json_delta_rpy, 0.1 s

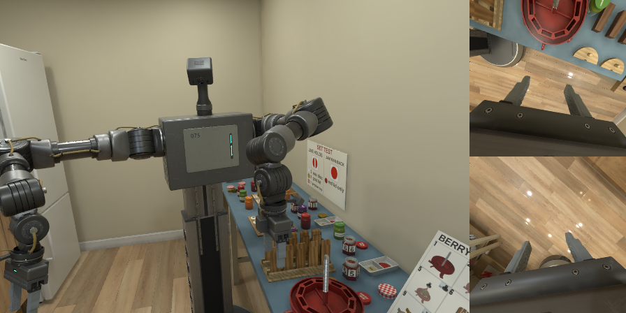R 415 -588 193, 17 -19 -97, -75 -66 -1, 68. L 561 34 267, 0 0 -100, 100 -7 0, 68. Base. Camera 1150 -274 692, -92 33 -22, 35 94 -5

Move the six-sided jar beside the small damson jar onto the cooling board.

{"right": {"position": {"x": 0.3, "y": 0.6, "z": -0.5}}, "base": {"forward": 0.0, "left": 0.0, "turn_left": 1.4}}
